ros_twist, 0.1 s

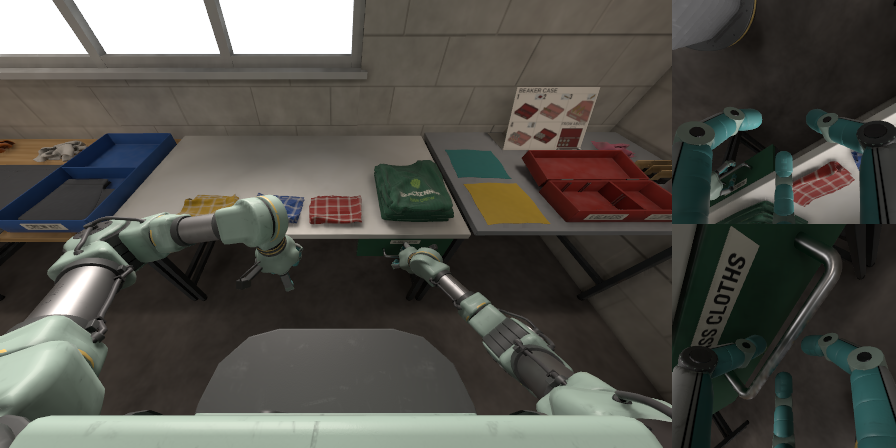R 600 -273 722, 59 0 -81, -81 -1 -59, 38, tips 0 -27 147, 24 13 146, -23 13 147. L 393 130 985, 14 0 -99, 13 99 2, 48, tips 0 32 146, 28 -16 146, -28 -16 147. Base. Head 0 49. Camera 104 0 1503, 66 0 -75, 0 -100 0

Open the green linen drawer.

right_twist: {linear: {x: 0.000, y: 0.000, z: 0.000}, angular: {x: 0.00, y: 0.00, z: 0.00}}
right_gripper: {position: 0.029}
right_thumb: {thumb_x: 0.000, thumb_y: 0.031, thumb_z: 0.000}
right_index: {index_x: -0.021, index_y: -0.011, index_z: -0.001}
right_middle: {middle_x: 0.026, middle_y: -0.011, middle_z: 0.000}
left_twist: {linear: {x: 0.000, y: 0.000, z: 0.000}, angular: {x: 0.00, y: 0.00, z: 0.00}}
left_gripper: {position: 0.048}
left_thumb: {thumb_x: 0.000, thumb_y: 0.000, thumb_z: 0.000}
left_index: {index_x: 0.000, index_y: 0.000, index_z: 0.000}
left_middle: {middle_x: 0.000, middle_y: 0.000, middle_z: 0.000}
cmd_vel: {linear: {x: 0.000, y: 0.000}, angular: {z: 0.00}}
head: {pan: 0.00, tilt: 0.00}
